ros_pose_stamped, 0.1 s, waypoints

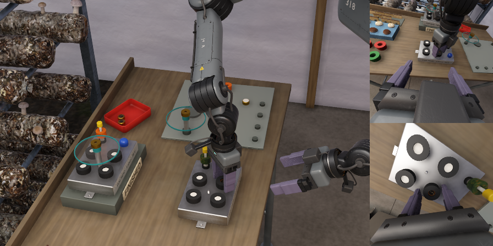R 375 -124 59, 0 0 -100, 10 -100 0, 51. L 277 11 162, 66 -56 -50, -64 -77 0, 94. Base. Camera 798 893 1111, -24 -75 -61, -94 33 -5
right_pose: {position: {x: 0.3753, y: -0.1239, z: 0.0593}, orientation: {x: -0.999, y: -0.050, z: -0.001, w: 0.002}}
right_gripper: {position: 0.0514}
left_pose: {position: {x: 0.2775, y: 0.0113, z: 0.1618}, orientation: {x: 0.814, y: -0.296, z: 0.469, w: 0.171}}
left_gripper: {position: 0.0940}
base: {forward: 0.0000, left: 0.0000, turn_left: 0.000}

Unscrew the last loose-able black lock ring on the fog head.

right_pose: {position: {x: 0.3752, y: -0.1248, z: 0.0592}, orientation: {x: -0.958, y: 0.285, z: -0.001, w: 0.002}}
left_pose: {position: {x: 0.2769, y: 0.0110, z: 0.1625}, orientation: {x: 0.814, y: -0.296, z: 0.470, w: 0.171}}
base: {forward: 0.0002, left: -0.0002, turn_left: 0.001}
